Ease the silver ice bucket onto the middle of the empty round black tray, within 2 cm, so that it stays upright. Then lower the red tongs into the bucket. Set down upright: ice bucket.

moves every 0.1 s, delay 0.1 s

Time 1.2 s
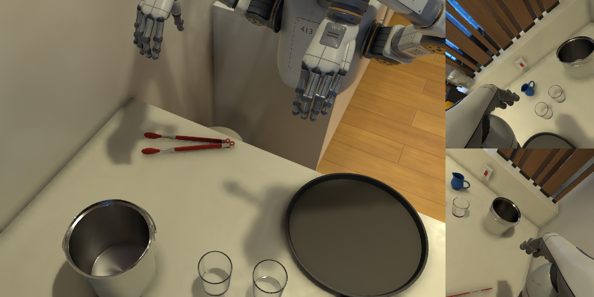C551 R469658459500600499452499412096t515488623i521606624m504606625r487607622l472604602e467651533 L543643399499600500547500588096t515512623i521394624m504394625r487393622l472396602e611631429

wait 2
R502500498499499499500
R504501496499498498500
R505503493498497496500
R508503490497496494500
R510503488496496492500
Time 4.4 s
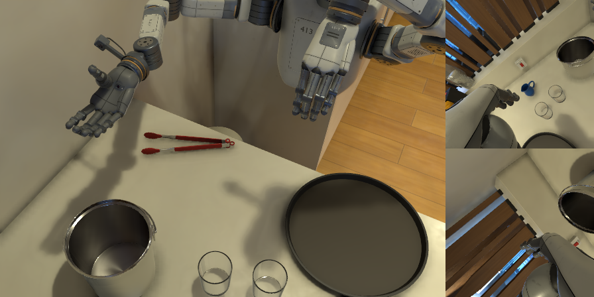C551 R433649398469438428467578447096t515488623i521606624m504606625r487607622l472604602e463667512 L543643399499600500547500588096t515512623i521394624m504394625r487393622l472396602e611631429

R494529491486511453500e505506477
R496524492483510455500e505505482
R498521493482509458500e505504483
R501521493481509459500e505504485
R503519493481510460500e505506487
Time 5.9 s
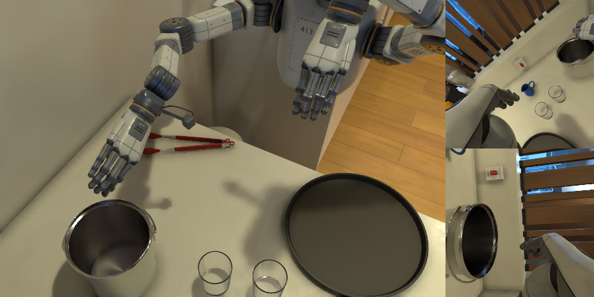C551 R439689387429567477510478403096t515488623i521606624m504606625r487607622l472604602e471676486 L543643399499600500547500588096t515512623i521394624m504394625r487393622l472396602e611631429

R513513493492511476500e505504493
R512511494492510478500e504505494
R511509495493509480500e503503495
R511509495494508481500
R510507495495508484500
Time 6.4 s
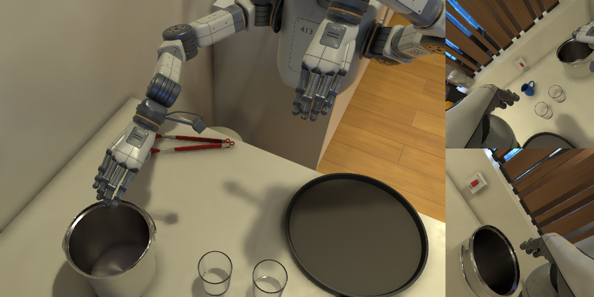C551 R448697383463590476475465410096t515488623i521606624m504606625r487607622l472604602e473679483 L543643399499600500547500588096t515512623i521394624m504394625r487393622l472396602e611631429

R508507496496507486500
R507505497497506488500
R506504498498505490500
R504503498498504493500
R503502499499502496500
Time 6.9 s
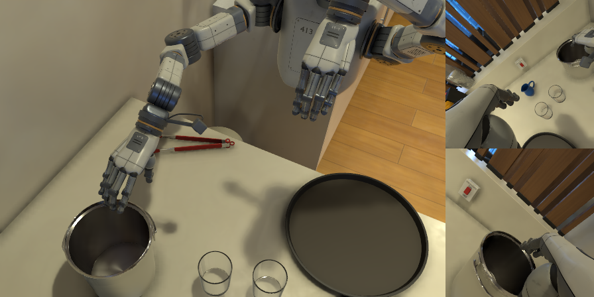C551 R453701381482595473457468416096t515488623i521606624m504606625r487607622l472604602e475681480 L543643399499600500547500588096t515512623i521394624m504394625r487393622l472396602e611631429

R502501499499501498500
hold
hold
hold
R500502500t500511501i500489501m500488500r500488500l500491504
R499504501
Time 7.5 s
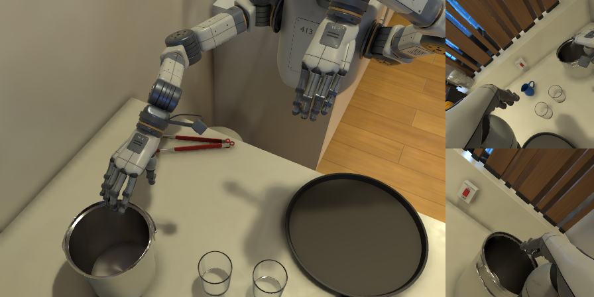C551 R454701380484595472454468417096t515488623i521606624m504606625r487607622l472604602e475681480 L543643399499600500547500588096t515512623i521394624m504394625r487393622l472396602e611631429

R499505501t500513501i500487500m500488500r500489500l500493503
R499506501t500504501i500499500m500499500r500495500l500496502
R499506501t500514501i500494501m500496500r500495500l501496502
R499506501t500504500i500497500m500499500
R500505500t500513500i500491500m500495500
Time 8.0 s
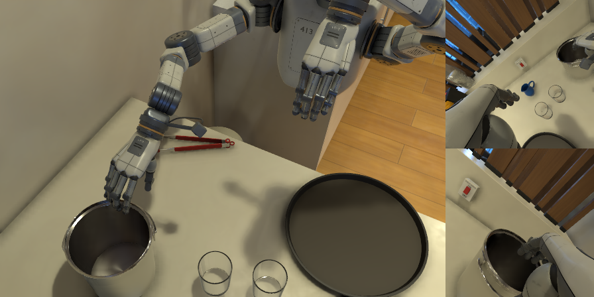C551 R453704381484595472454468417069t515507625i521591626m504593625r488591622l472593608e475683481 L543643399499600500547500588096t515512623i521394624m504394625r487393622l472396602e611631429

R500506500t500496499i500500499m500497500
R500506500501500499500t500506499i500497500m500496500
R500506501t500493499i500503500m500499500
R500505501500500500500
R499505501m500501500
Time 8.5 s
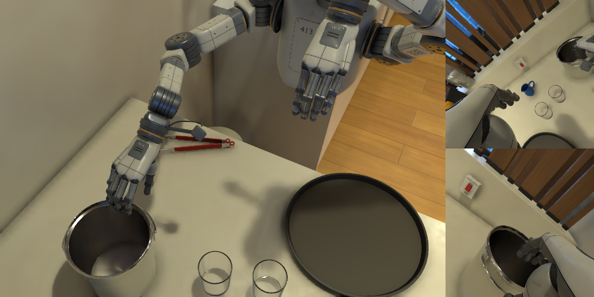C551 R453707381485595473454469417061t515511625i521587626m504588625r488590622l473592608e475684481 L543643399499600500547500588096t515512623i521394624m504394625r487393622l472396602e611631429

R500505500
R500506500
R500506500t500504500i500499500m500499500r500498500l500498501e499500502
R500506501t500509500i500497500m500498500
R500505500t500504500i500499500m500499500r500496500l500496501
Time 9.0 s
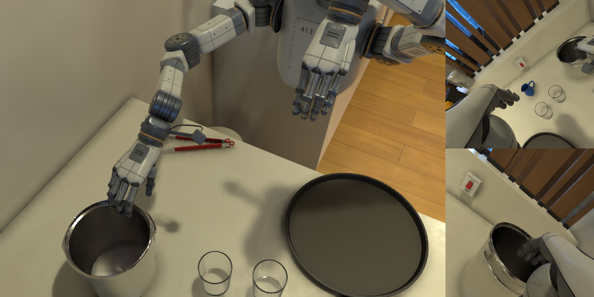C551 R453710381485595473454469417068t515505624i521589626m504589625r488589622l473592608e475685482 L543643399499600500547500588096t515512623i521394624m504394625r487393622l472396602e611631429

R500506500t500510500i500494500m500496500
R500506500t500502500i500499500m500499500r500496500l500497500
R500505500t500509500i500496500m500497500
R500505500t500499500i500496500m500495500r500495500l500496500
R500506500
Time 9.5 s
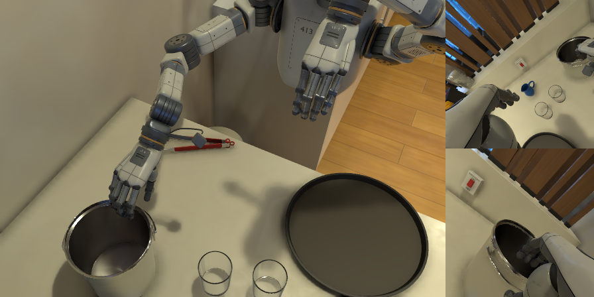C551 R453713381485595472454468417052t515517624i521583626m504585625r488584622l473586609e474686482 L543643399499600500547500588096t515512623i521394624m504394625r487393622l472396602e611631429

R500506500t500499500i500495500m500495500r500495500l500496500
R500506500i500499500m500499500l500496500
R500504500t500508499i500497499m500498499
Rt500499500i500499500m500499500l500499500
Rt500506500i500495500m500497500
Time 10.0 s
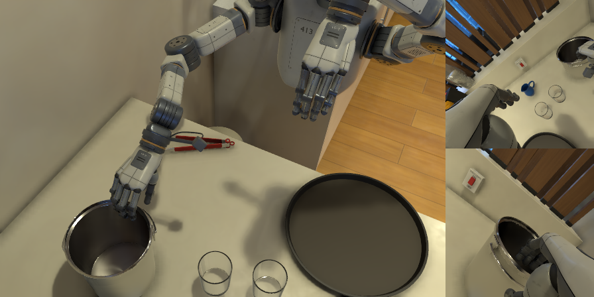C551 R453716381485595472454469417045t515519624i521578625m504580625r488578622l473580609e474688483 L543643399499600500547500588096t515512623i521394624m504394625r487393622l472396602e611631429

Rt500497500i500499500
hold
R500503500t500504500i500495500m500495500r500495500l500496500
R499508499t500504500i500495500
R498512498t500504500m500495500r500495500l500496500
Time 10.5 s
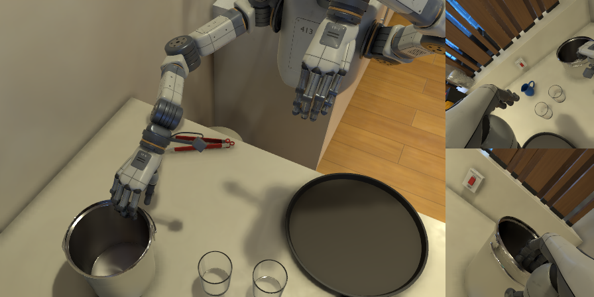C551 R453717381485595472454468417039t515520624i521573625m504575625r488576622l473578609e475688483 L543643399499600500547500588096t515512623i521394624m504394625r487393622l472396602e611631429

R498512497t500504500i500495500m500495500r500495500l500496500
R498512495m500495500r500495500l500496500
R496512493t500503500i500496500m500495500r500495500l500496500
R497510494t500504500i500495500m500495500r500495500l500496500
Rm500495500r500495500l500495500
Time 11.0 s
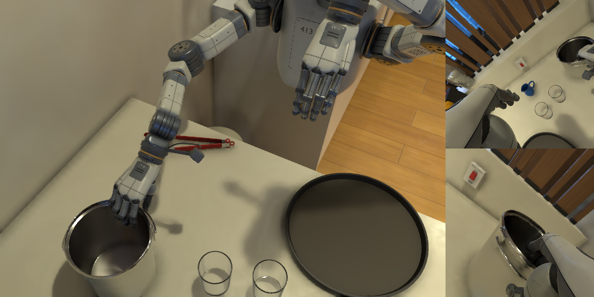C551 R451723379485595473454469417027t515525624i521567625m504567625r488568622l473571609e477690480 L543643399499600500547500588096t515512623i521394624m504394625r487393622l472396602e611631429

Rt500504500i500495500m500495500r500495500l500495500
Rt500504500i500495500m500495500r500495500l500495500
Rt500504500i500495500m500495500r500495500l500495500
Rt500504500i500495500m500495500r500495500l500495500
Rt500504500i500495500m500495500r500495500l500494500
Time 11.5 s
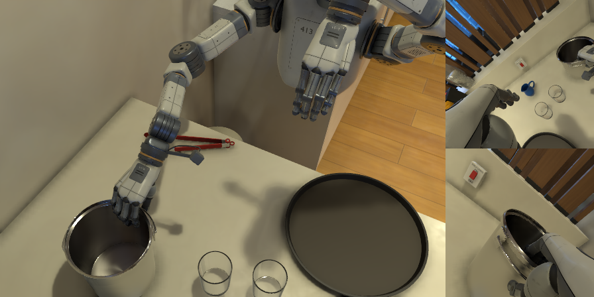C551 R451724378485595473454469417013t516530624i521559625m504559625r488560622l472564609e477691480 L543643399499600500547500588096t515512623i521394624m504394625r487393622l472396602e611631429

Rt499504500i500495500m500495500r500495500l500494500
Rt499504500i500494500m500495500r500494500l500498500
Rt500505500i500495500m500495500r500495500l500500499
Rt501510497i500495498m500498499r500495500l501498499
Rt502519492i499490495m500497497
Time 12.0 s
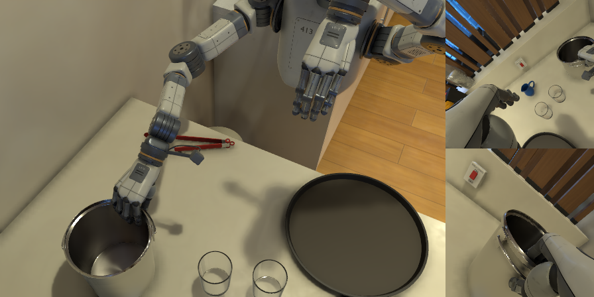C551 R451724378485595473454469417002t515535625i521553626m504552626r488552622l472560609e477691480 L543643399499600500547500588096t515512623i521394624m504394625r487393622l472396602e611631429

Rt502520492r500496498l500499500
Rt502521491i499489494m500496497r501495497l500498500
Rt502522490i499487493r501494497
Rt502525489i499485493m500495498
Rt502524489r501495498l500498499
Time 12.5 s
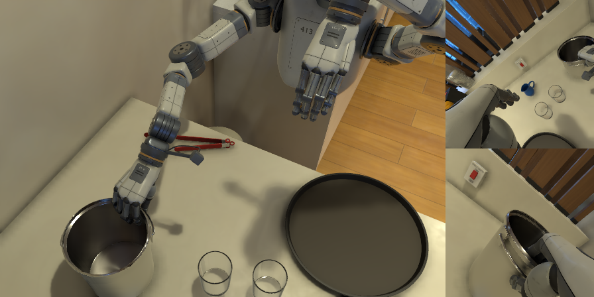C551 R451724378485595473454469417000t516538623i520553625m504551624r487551622l473558609e477691480 L543643399499600500547500588096t515512623i521394624m504394625r487393622l472396602e611631429

hold
R499499500m501495497l499499500
R499498500
hold
hold
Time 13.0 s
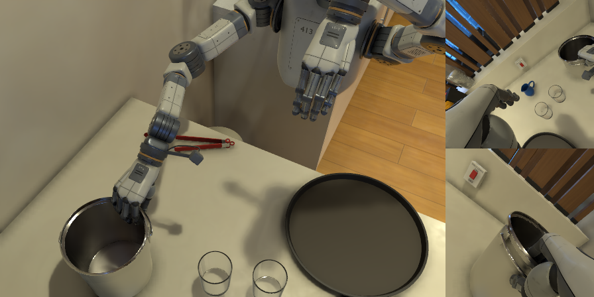C551 R451724378485595473454469417000t516539623i519553625m504551624r488550622l472557609e477691480 L543643399499600500547500588096t515512623i521394624m504394625r487393622l472396602e611631429

Rt501523490l500498500
hold
R500498500t500519492i501486494m500497499 L501500501
R501490502500499500500t499517493i501487494l500498500 L505500508
R502479505500497500500t499516494i500488495m500498499 L509500518
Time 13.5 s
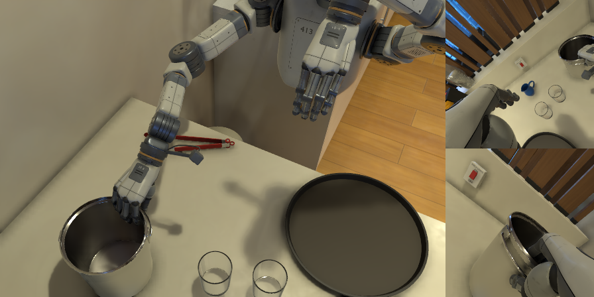C551 R451724378485595473454469417000t516538623i520553625m504551624r488550622l472556609e477691480 L543643399499600500547500588096t515512623i521394624m504394625r487393622l472396602e612631429

R504465508499496500500t498517493 L516499529
R506455510499495500500t498520491i499487494l501497499 L521499537
R510449512499493500500t498523490i499485493m500497498e489478511 L523500542
R515452513500491501500t498524489i499484493 L523500542
R525459513500489501500 L521500538e517495510
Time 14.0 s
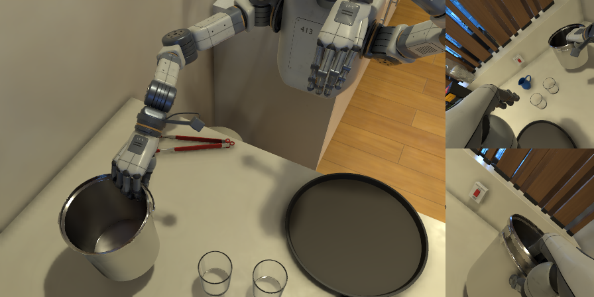C551 R454705383488595471461469413000t517538623i520553625m504551624r488549621l472555609e473683484 L552643415499600500547501588096t515512623i521394624m504394625r487393622l472396602e621631431

R536467512499488500500i501484493 L517500532e514495510
R543480511499487500500 L512500523
R548491510499486500500 L508500515
R550498509500486500500 L504499507
R551499508500486500500
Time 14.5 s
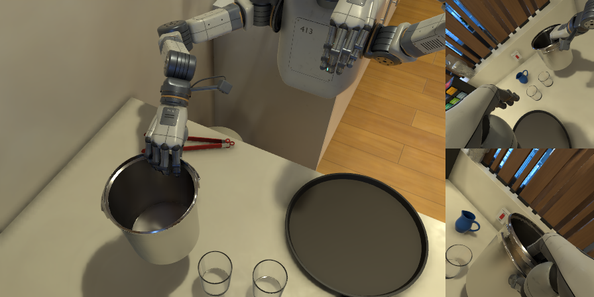C551 R477691390495595469485468406000t518538623i523553625m504550623r488549621l473555609e470679489 L560643431499600500547501588096t515512623i521394624m504394625r487393622l472396602e628629435

R552499507499486500500 L500500500
R551500507499487500500t495524489i496485493m500498499r500496498l498498500e502502497
R550500508499487500500e503500495
R551500508500486500500e505500492
R551500508499486500500i501483492r501496498l501497499e507500489
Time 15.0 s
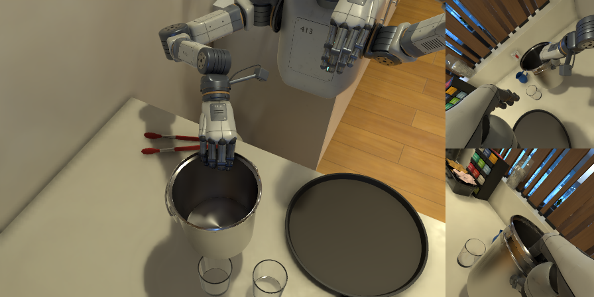C551 R506691394503595468509468406000t515538623i518553625m504551624r487548621l472554609e471680487 L560643431499600500547500588096t515512623i521394624m504394625r487393622l472396602e628629435

R550500508499487500500
R551500508499487500500
R550500508499487500500t494525489i495488494m501499500
R549503508499487499500
R550507508499486499500t493525489i495487494m500500501
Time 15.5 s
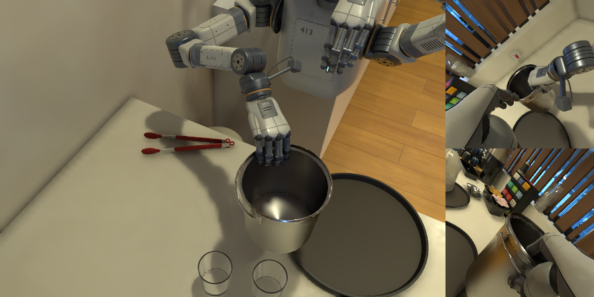C551 R534692398511595470533468411000t518537623i523553625m504550624r488548621l473554609e476681479 L560643431499600500547500588096t515512623i521394624m504394625r487393622l472396602e628629435

R548511508499487500500i498483492
R545514508499488500500m500498499
R541517507499489500500
R538519507499491499500i495487494m500497497
R534523506499492499500
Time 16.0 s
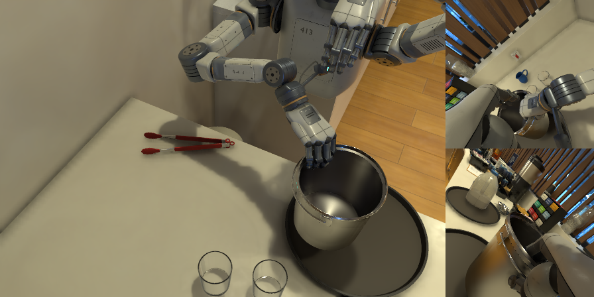C551 R559700402518595473552468421000t518536624i525552625m504550624r488548621l473554609e485685471 L560643431499600500547500588096t515512623i521394624m504394625r487393622l472396602e628629435

R532525506499492500500t493525488i496485493l500497499
R528525506499493500500e511512495
R524525506499494499500t496524489i501483492
R517519504499496499500
R510513502499497500500
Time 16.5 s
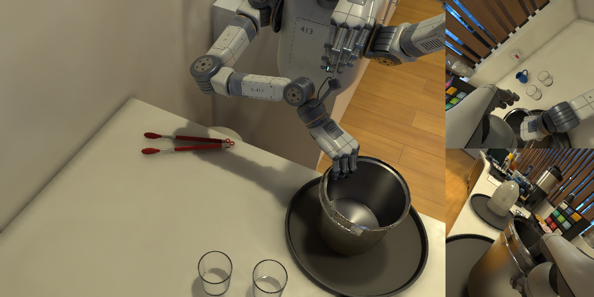C551 R575714405521595476562468428000t515538623i519553625m504550623r488548621l472553609e492692467 L560643431499600500547500588096t515512623i521394624m504394625r487393622l472396602e628629435

R505506501
hold
hold
hold
R503503502497500500500
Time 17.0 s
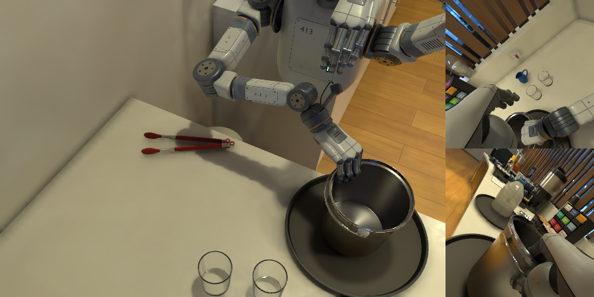C551 R577717405521595476563468429000t515538623i519553625m504550623r488548621l472553609e494695467 L560643431499600500547500588096t515512623i521394624m504394625r487393622l472396602e628629435

R506508503496500500500
R507509504497500500500
R505506503497500500500
R503505502
R502505501
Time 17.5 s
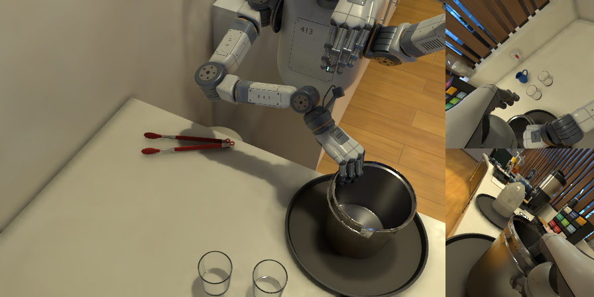C551 R580721406521594472563465431000t515538623i519553625m504550623r488548621l472553609e495698467 L560643431499600500547500588096t515512623i521394624m504394625r487393622l472396602e628629435

R501505501t495523490r501497499l500498500
R500504500499500500500
hold
R500501500
R500500500
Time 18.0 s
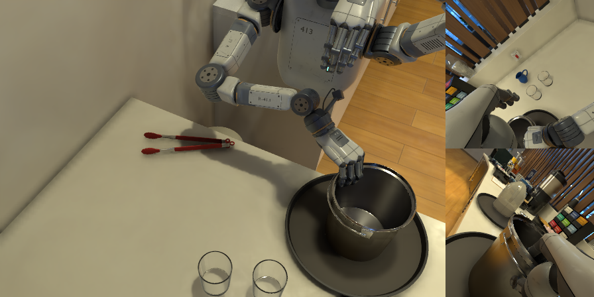C551 R580723406521594471563465431000t515537623i519553625m504550623r488548621l472553610e495700468 L560643431499600500547500588096t515512623i521394624m504394625r487393622l472396602e628629435

Ri500484493m501497499l500497499
R500500500500500500500t497518493i500488495m501498499r500498499l500498499
Rt499506498i501495498m500499499r500499500l500499500
Rt501499500i502501500m500501500r500501500l501502500
Rt500497500i501503500m499503500r500504500l501503500
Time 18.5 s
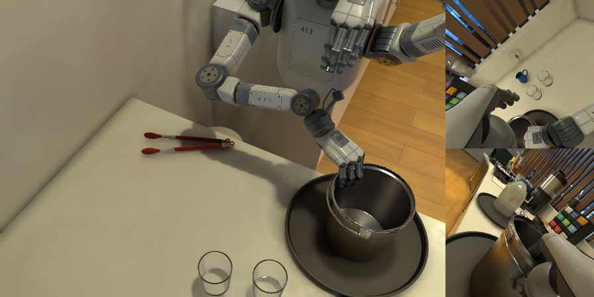C551 R580723406521594472564465431000t514537623i518553625m504551623r488547621l471552609e495700468 L560643431499600500547500588096t515512623i521394624m504394625r487393622l472396602e628629435

Rt500495500i501505500m499505500r500504500l500504500
Rt500483500i501514500m499517501r500524500l500520500
Rt500480500i502519500m500522501r500523501l500525500
Rt500486500i501517500m501517501r500516500
Rt500495501m501510501r500510500
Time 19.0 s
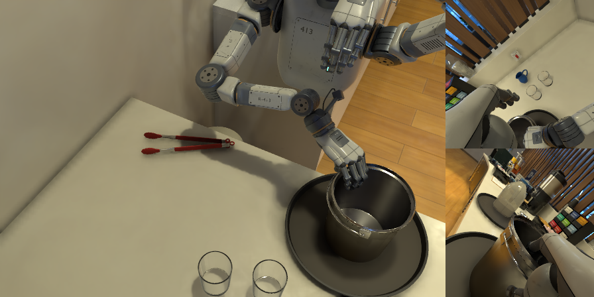C551 R580723406521594471563465431030t515522624i520568625m503567624r488568622l472571610e495700468 L560643431499600500547500588096t515512623i521394624m504394625r487393622l472396602e628629435

Ri501503501
Ri501501500
hold
R499500500t500496500i500504500m500505500r500505500l500504500
R497500503t500494500i500506500m500506500r500506500l500505500
R495500506l500505500
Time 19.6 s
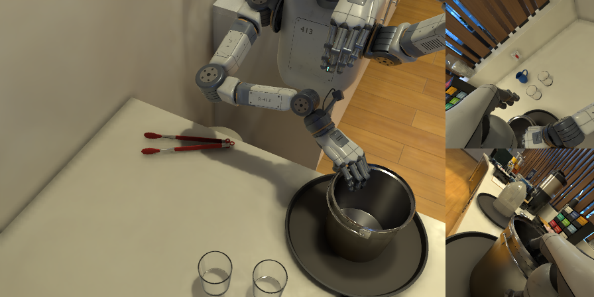C551 R580723406521594471563465431045t515516625i521577625m504577625r488578622l472580610e495700468 L560643431499600500547500588096t515512623i521394624m504394625r487393622l472396602e628629435

R496500505
Rm500501500r500501500
hold
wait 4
R500501500
hold
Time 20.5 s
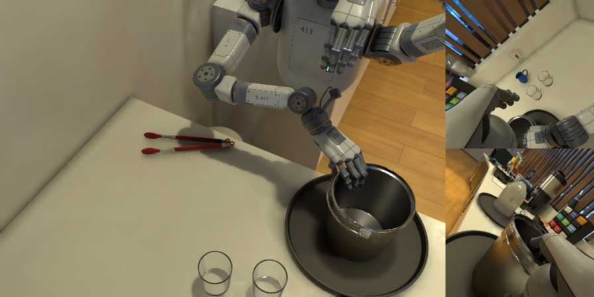C551 R578723408521594471563465431057t515511625i521583625m504583625r488583622l472586610e493700469 L560643431499600500547500588096t515512623i521394624m504394625r487393622l472396602e628629435

hold
hold
R500498499 L500498500
R500492500e500490499 L500493500e500492501
R500484500e500482499 L500485500e501484500
R500479500e500478499 L500478501e500479500
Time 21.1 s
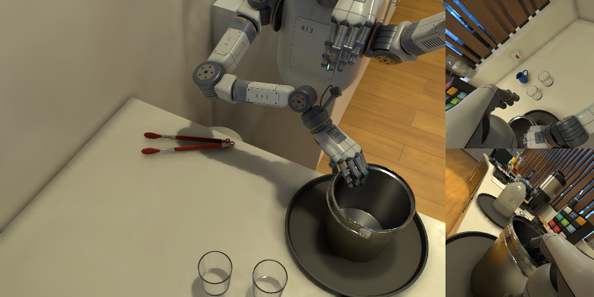C551 R578721408521594471563465431057t515511625i521583625m504583625r488583622l472586610e493699469 L560641431499600500547500588096t515512623i521394624m504394625r487393622l472396602e628628435

R500475500e500476499 L500474500e498477501
R500475500e501477499 L500475500e498477501
R500478500e501479500 L500479500e500479500
R500480500e501479500 L500480500e500479500
R500480500e500479500 L500480500e500479500
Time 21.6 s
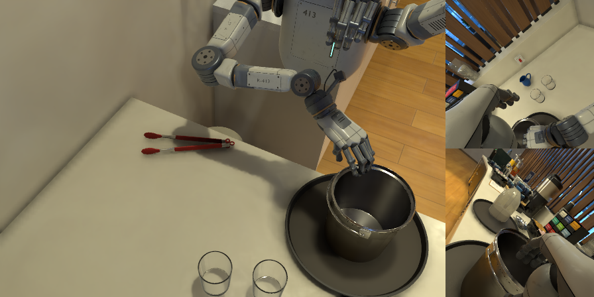C551 R578708408521594471563465431057t515511625i521583625m504583625r488583622l472586610e493686468 L560628431499600500547500588096t515512623i521394624m504394625r487393622l472396602e628616436

R500480500e500479500 L500480500e500479500
R500480500e500479500 L500480500e500479500
R500482500e500481500 L500482500e501480499
R500489500e501486501 L500489500e502485499
Re500495501 L500496500
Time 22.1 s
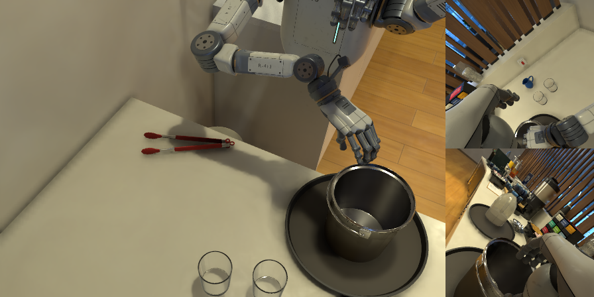C551 R578697408521594471563465431057t515511625i521583625m504583625r488583622l472586610e493675468 L560617431499600500547500588096t515512623i521394624m504394625r487393622l472396602e628604435

R500500500
hold
hold
hold
R491502501501502501500t500494500i500506500m500506500r500506500l501503500
R479507502502504503500
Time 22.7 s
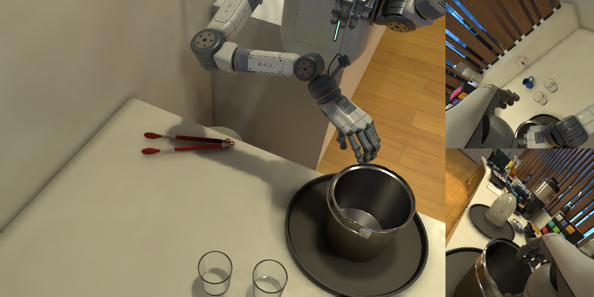C551 R578697408521594471563465431057t515511625i521583625m504583625r488583622l472586610e493674469 L560617431499600500547500588096t515512623i521394624m504394625r487393622l472396602e628603435

R466512503502507505500r500505500
R458515504502509506500l499503499
R454516506502510506500 L500500500
R452517507503511506500
R451518509503511507500
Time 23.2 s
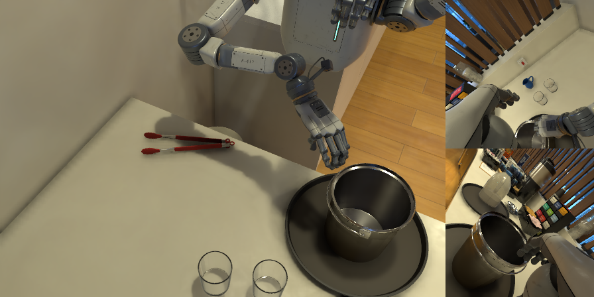C551 R559704410509596472556472422069t515505625i521589625m504589625r488590622l472591609e483675477 L560617431499600500547500588096t515512623i521394624m504394625r487393622l472396602e628603435

R451517510503511507500
R453517512503511507500
R453518514503510507500e482496527
R453517516503510507500
R455516518503510506500
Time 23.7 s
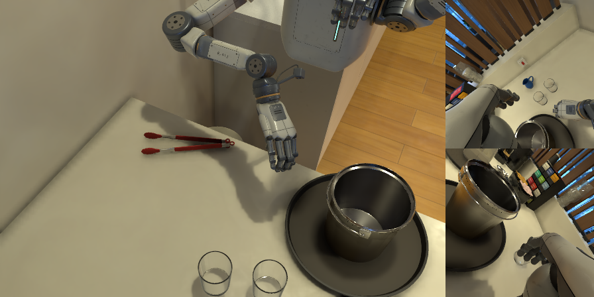C551 R532714417491597478541483411069t515505625i521589625m504589625r488590622l472592608e473675492 L560617431499600500547500588096t515512623i521394624m504394625r487393622l472396602e628603435

R456517521503510506500
R457517524503510507500
R459516527503510507500
R461516530502510506500
R463515534502509506500
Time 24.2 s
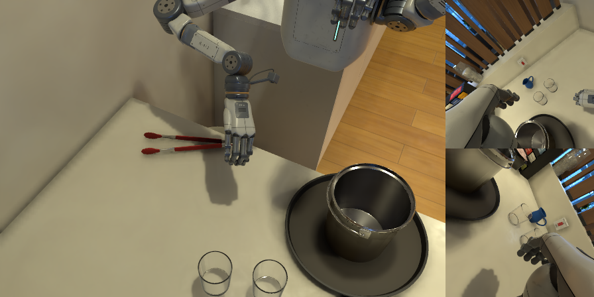C551 R507722429476596486525492403069t515505625i521589625m504589625r488590622l472592608e466674510 L560617431499600500547500588096t515512623i521394624m504394625r487393622l472396602e628603435

R466514537503508505500e494488537
R467514538503508505500
R467514538502508505500
R469515537502508505500
R470518536502508505500
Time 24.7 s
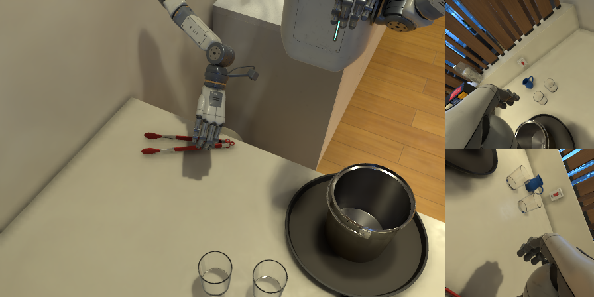C551 R488730450465594494509497400069t515505625i521589625m504589625r488590622l472592608e464668531 L560617431499600500547500588096t515512623i521394624m504394625r487393622l472396602e628603435

R477523528502506504500
R484527519502504503500
R492525510
R498518503
R500510501
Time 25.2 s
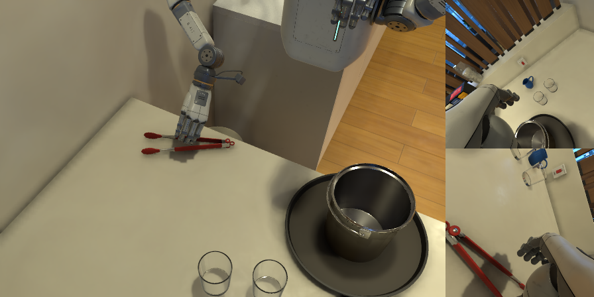C551 R476743463459591500500500400069t515505625i521589625m504589625r488590622l472592608e465667540 L560617431499600500547500588096t515512623i521394624m504394625r487393622l472396602e628603435

R500503500
hold
hold
R499506498
R497514496
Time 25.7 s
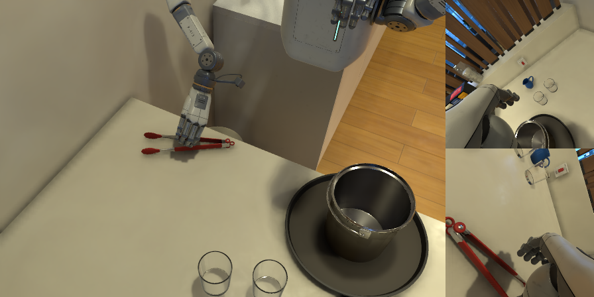C551 R476745463459591500500500400069t515505625i521589625m504589625r488590622l472592608e465668540 L560617431499600500547500588096t515512623i521394624m504394625r487393622l472396602e628603435

R497519497
R499519498499500500500t500503500i500494500m500495500r500495500l500494501
R500515500
R500512500t500503500r500495500
R500509500t500503500i500499500m500498500
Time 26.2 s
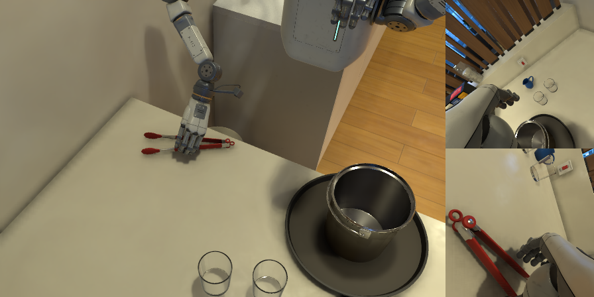C551 R475755462459591500500500400062t515507625i521584625m504585625r488585622l472586609e466673537 L560617431499600500547500588096t515512623i521394624m504394625r487393622l472396602e628603435

R501507500t500499500i500499500
R500504500t500504500i500497500m500498500
Rt500502500i500500501m500499500
Rt500504500i500498500m500499500
Rt500500499i500501500m500501500
Rt500504500i500495500m500494500r500494500l500494500
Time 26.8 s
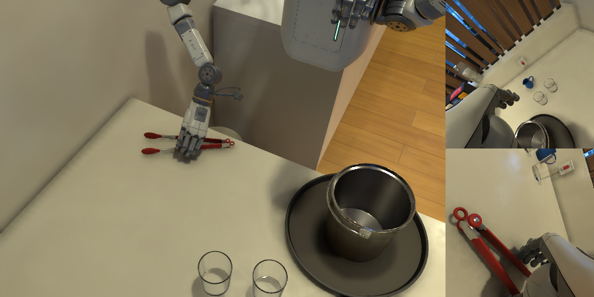C551 R476757462459591499500499400056t515511625i521582625m504583625r488584622l472586609e466674536 L560617431499600500547500588096t515512623i521394624m504394625r487393622l472396602e628603435

R499500501t500511500i500488500m500488500r500488500l500488500
R499498501t500505500i500495500m500495500r500495500l500496500
Rt500499500i500494500m500495500r500495500l500496500
Ri500494500m500499500r500499500l500496500
Ri500495500m500499500r500499500l500496500
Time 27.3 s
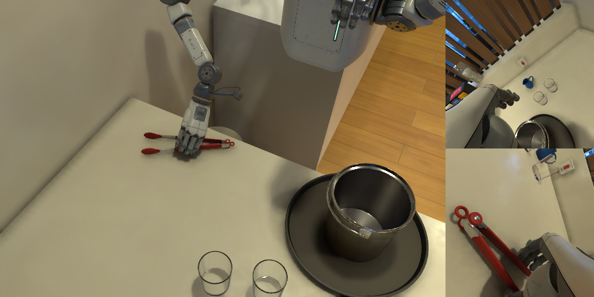C551 R475756462459591500500500400043t515515625i521574626m504574626r488575622l472577609e466674536 L560617431499600500547500588096t515512623i521394624m504394625r487393622l472396602e628603435

Ri500494500l500496500
Rt500507499i500497499m500498499r500499500l500495500
Rt501519497i500492498m500495499r500497499l500495500
Rt502529493i500487496m500492498r500496499
Rt502527493i500484495m500492498r500496499
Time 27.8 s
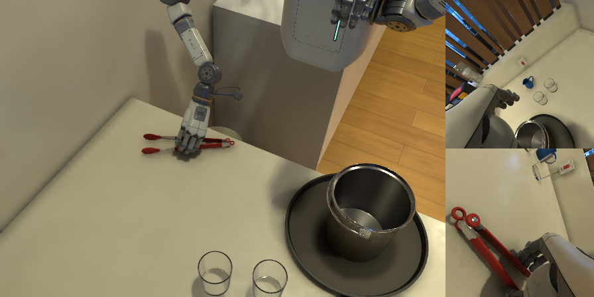C551 R475756462459591500500500400037t515518624i521569625m504572625r488573622l472570609e466674536 L560617431499600500547500588096t515512623i521394624m504394625r487393622l472396602e628603435

Rt502520494i499482495m500491498l500496500
Rt502512497i499484495m500493499r500498500l500494500
Rt502509498i499485496m500494500r500498500l500493500
Rt501506499i500489497l500495500
Rl500495500
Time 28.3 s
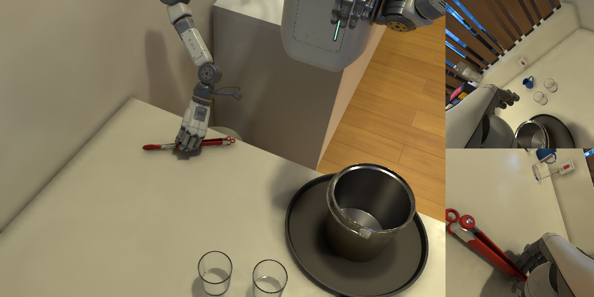C551 R475756462459591500500500400008t515535622i521557623m504560623r488568621l472562609e466674536 L560617431499600500547500588096t515512623i521394624m504394625r487393622l472396602e628603435

Rt502511498i499489497m500497500r500499500l500496500
Rt502512497l500497500
R499493499t502513496m500496499l500497500
R497484498t503515496i500488496m500496499r500499500l500497500
R498472493500500499500m500495498e495484501
